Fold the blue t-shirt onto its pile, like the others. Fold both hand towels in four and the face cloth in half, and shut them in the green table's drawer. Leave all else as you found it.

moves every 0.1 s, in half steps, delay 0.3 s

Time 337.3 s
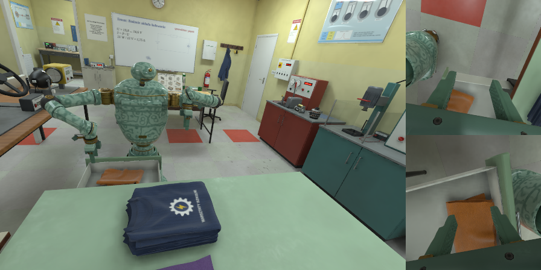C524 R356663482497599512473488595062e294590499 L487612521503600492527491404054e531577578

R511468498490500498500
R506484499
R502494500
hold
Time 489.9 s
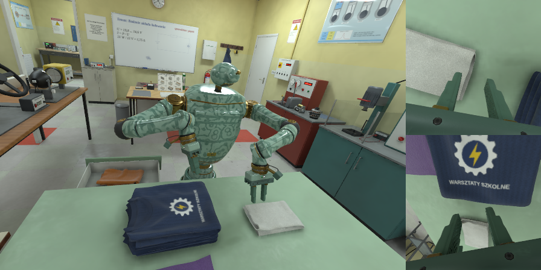C524 R509611404533591475460538583039e425585436 L577630394513596474406503466037e620570461

R503502468485470514500 L493484491496496501500
R505502468487470514500 L493486491
R506500466488472512503 L493486491498498502500
R506500466488470510500 L493486491498498502500
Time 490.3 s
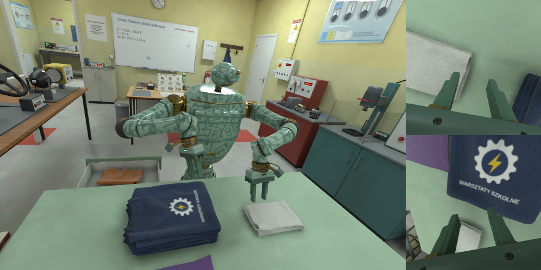C524 R510612398530591473440541569043e428583434 L576627392512595473406502465043e619568460

R503502468488470512500 L495484491498496500503
R504500466488470512500 L495486491498496500500
R504500464490470512500 L493488491496498499500
R506500463490468512500 L494486489496498499500
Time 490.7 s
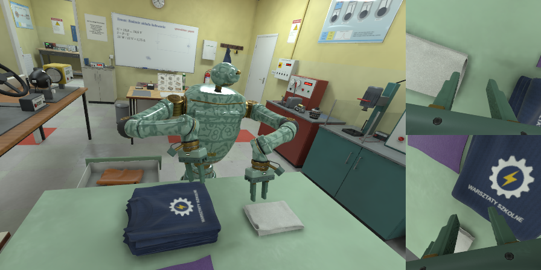C524 R511612390528592471422539549046e431581431 L575624390512595471407500463043e617567460

R506502463490468512500 L494486489498498500503
R507500461490470510500 L493486491498496502500
R507500461490470510500 L493488491
R507500461488470512500 L494488489498498500500
